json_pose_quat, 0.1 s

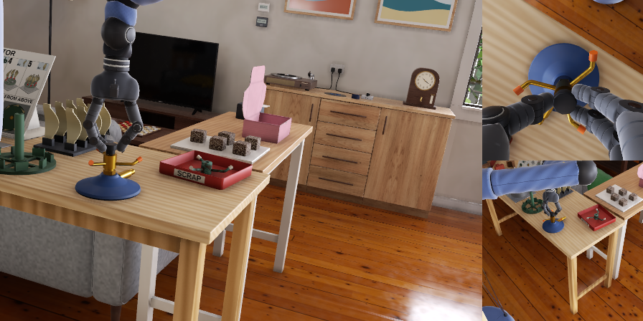R 421 -667 121, 0 0 -100, 55 83 0, 21, tips 0 -22 176, 15 21 178, -15 21 177. Base. Camera -625 -102 431, 70 -67 -26, -66 -74 12
{"arm": {"position": [0.421, -0.667, 0.121], "rotation": [0.001, 0.289, 0.957, 0.001], "gripper": 0.021, "thumb": [0.000, -0.022, 0.176], "index": [0.015, 0.021, 0.178], "middle": [-0.015, 0.021, 0.177]}, "base": [0.000, 0.000, 0.000]}

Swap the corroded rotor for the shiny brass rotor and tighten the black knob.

{"arm": {"rotation": [0.000, 0.474, 0.880, 0.001], "gripper": 0.006, "thumb": [0.000, -0.013, 0.172], "index": [0.015, 0.012, 0.175], "middle": [-0.015, 0.014, 0.175]}}
